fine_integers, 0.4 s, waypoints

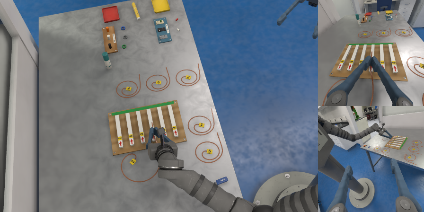R 349 -306 286, 17 89 -43, 98 -21 -6, 124. L 725 194 71, 59 -63 -50, -80 -55 -24, 0. Camera 340 752 1326, 28 -45 -85, -91 -42 -8
34939,-30641,28566,-17238,-13368,-10330,12400,72543,19449,7053,21380,-13174,13990,0

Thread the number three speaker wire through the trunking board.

34940,-30640,28566,-17241,-13370,-10326,12400,73000,25376,4737,21599,-11964,12692,0
